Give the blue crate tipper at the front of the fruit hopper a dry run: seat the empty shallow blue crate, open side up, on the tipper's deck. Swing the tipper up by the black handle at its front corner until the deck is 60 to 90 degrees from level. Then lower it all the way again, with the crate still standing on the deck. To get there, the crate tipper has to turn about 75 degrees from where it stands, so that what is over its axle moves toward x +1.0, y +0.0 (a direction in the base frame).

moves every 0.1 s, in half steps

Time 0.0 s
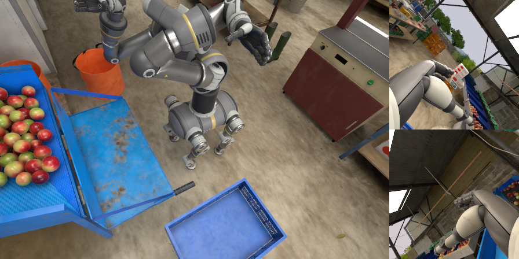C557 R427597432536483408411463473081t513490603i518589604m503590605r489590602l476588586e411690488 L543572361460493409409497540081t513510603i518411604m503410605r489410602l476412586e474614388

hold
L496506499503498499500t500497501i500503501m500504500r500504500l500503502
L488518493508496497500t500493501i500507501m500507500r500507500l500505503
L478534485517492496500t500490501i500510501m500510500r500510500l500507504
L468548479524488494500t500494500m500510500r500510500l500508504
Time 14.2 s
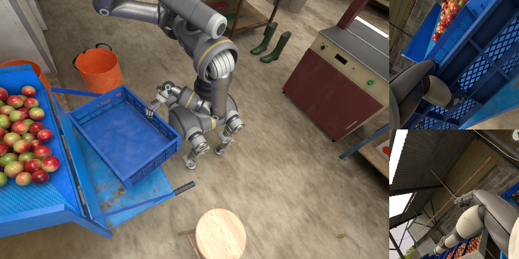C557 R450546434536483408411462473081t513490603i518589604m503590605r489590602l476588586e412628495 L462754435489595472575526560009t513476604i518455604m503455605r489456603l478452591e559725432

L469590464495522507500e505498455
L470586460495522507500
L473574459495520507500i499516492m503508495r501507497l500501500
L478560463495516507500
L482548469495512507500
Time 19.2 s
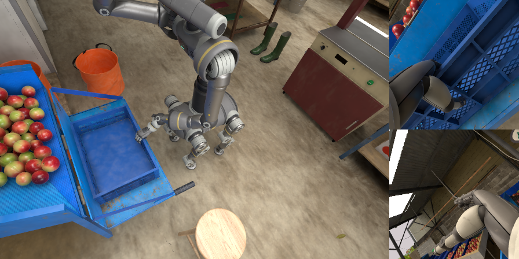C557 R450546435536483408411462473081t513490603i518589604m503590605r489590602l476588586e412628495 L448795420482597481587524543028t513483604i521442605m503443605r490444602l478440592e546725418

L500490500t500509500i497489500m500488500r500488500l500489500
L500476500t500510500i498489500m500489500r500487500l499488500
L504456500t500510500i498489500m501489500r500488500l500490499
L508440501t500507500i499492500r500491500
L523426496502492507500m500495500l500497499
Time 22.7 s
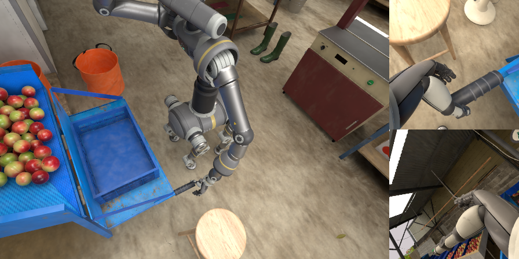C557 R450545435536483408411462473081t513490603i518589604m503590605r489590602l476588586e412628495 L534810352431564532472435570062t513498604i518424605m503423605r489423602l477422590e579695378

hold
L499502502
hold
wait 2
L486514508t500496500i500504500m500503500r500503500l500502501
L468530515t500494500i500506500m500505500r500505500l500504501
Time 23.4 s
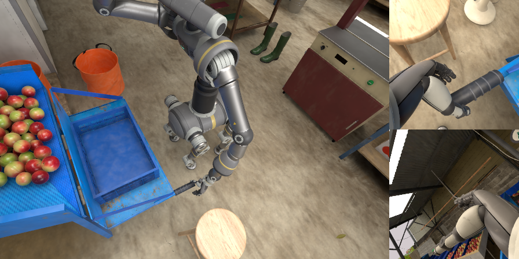C557 R450545435536483408411462473081t513490603i518589604m503590605r489590602l476588586e412628495 L533811353431565532472435570060t513497604i518425605m503424605r489424602l477422591e578696378

L458538520499500502500t500494500i500506500m500505500r500505500l500504501
L458538518t500494500i500506500m500505500r500505500l500504500
L466530517t500495500i500506500m500505500r500505500l500505500
L474522511t500495500i500505500m500505500r500505500l500505500
L487512506t500496500i500505500m500505500r500505500l500505500
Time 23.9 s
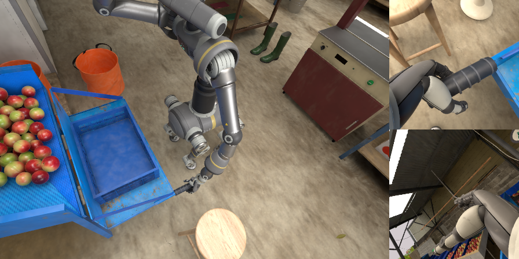C557 R450545435536483408411462473081t513490603i518589604m503590605r489590602l476588586e412628495 L524820357430564532473435571042t513488604i517435605m503432605r490432602l477430592e569706383

Lt500496500i500505500m500505500r500505500l500505500
Lt500496500i500504500m500505500r500505500l500505500
Lt500496500i500504500m500504500r500505500l500505500
Lt500496500i500504500m500504500r500505500l500505500
L500500500502500501500t500496500i500504500m500504500r500505500l500505500
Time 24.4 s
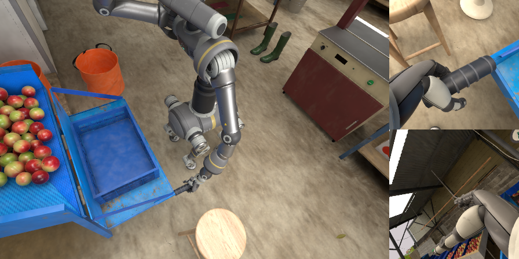C557 R450546435536483408411462473081t513490603i518589604m503590605r489590602l476588586e412628495 L523820358430564532472435571030t513482604i517441605m503439605r490440602l477438592e568706383

Lt500496500i500499500m500504500r500505500l500505500
L500500500500500500500t500496500m500504500r500505500l500505500
Lt500496500m500504500r500505500l500505500
Lt499496500m500504500r500505500l500505500
Lt499496500m500504500r500505500l500505500
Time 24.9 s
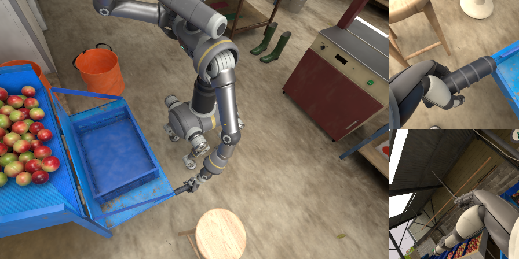C557 R450545435536483408411462473081t513490603i518589604m503590605r489590602l476588586e412628495 L523820358430564532472434570021t513476604i517440605m503446605r490448602l477446592e568706383

Lt500496500m500504500r500505500l500499500
Lt500496500m500505500r500505500l500498500
Lt500496500m500505500r500505500
Lt500496500m500505500r500505500
Lt500501500m500505500
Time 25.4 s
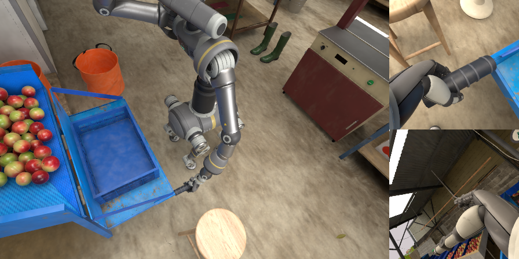C557 R450545435536483408411462473081t513490603i518589604m503590605r489590602l476588586e412628495 L523820358430564532473434570013t513472605i517440605m503453605r489456602l477446592e568706383

Lm500505500
Lt501490497i500504499m500501499r500496500
Lt503472488i500513497m501505497r500495500l500501500
Lt506460476i499521493m501509494l500502500
Lt506462474i499522491m501511493l500503499
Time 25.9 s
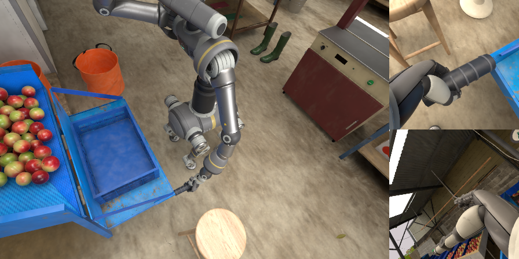C557 R450546435536483408411462473081t513490603i518589604m503590605r489590602l476588586e412628495 L523821358430564532473434570000t514463601i517445604m504458603r489452602l476446592e568706383

Lt505466477i500521492r500503498l501504499
Lt505469479m501508496r501505498l501505499
Lt505470480m502505498
Lt504469480m501503499
hold
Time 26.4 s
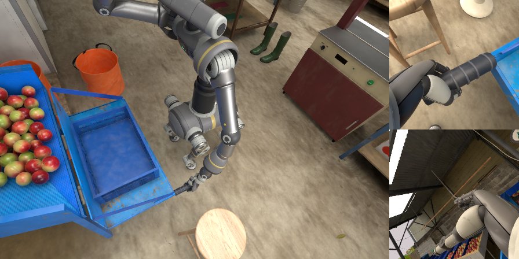C557 R450545435536483408411462473081t513490603i518589604m503590605r489590602l476588586e412628495 L523821359430564532473434570000t515463601i519446603m504460602r490456601l476449591e568706384

L507488492501498498500m500505498r500499500l502502500
L512476496501498496500
L521456502503500493500t504467477i498519494m501506497r500502499l501501500
L529436507504500491500
L541406510506498485500e574418460
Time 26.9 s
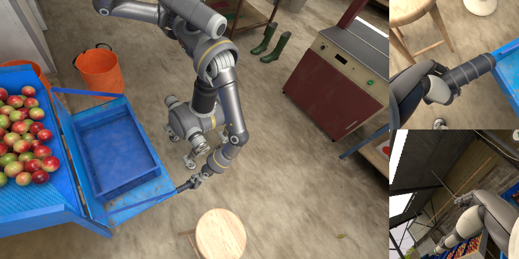C557 R450545434536483408412462473081t513490603i518589604m503590605r489590602l476588586e412628495 L527812361433566535469433567000t515462601i518444604m503459602r490455600l475448591e575699379

L545388511507498481500e571400455
L543380511510500480500e549392446
L538382508510500480500e526386444
L535380505510498480500e509384445
L531378504507498481500e496380449
